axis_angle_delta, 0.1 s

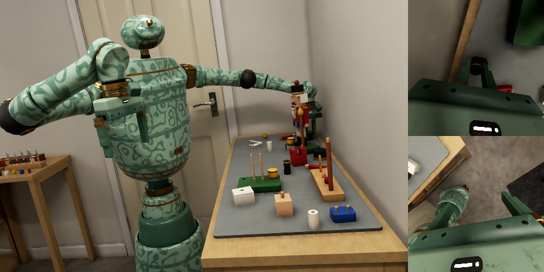R 366 -435 1091, 0 0 -100, 0 -100 0, 110. L 527 557 845, 0 0 -100, -83 -56 0, 25. Base. Camera 945 -927 1255, -56 79 -23, 83 54 -15

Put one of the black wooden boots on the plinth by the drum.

right position: 0.0 0.0 0.0
left position: -0.2 -0.1 0.6; gripper: 0.0
base: 0.0 0.0 0.0
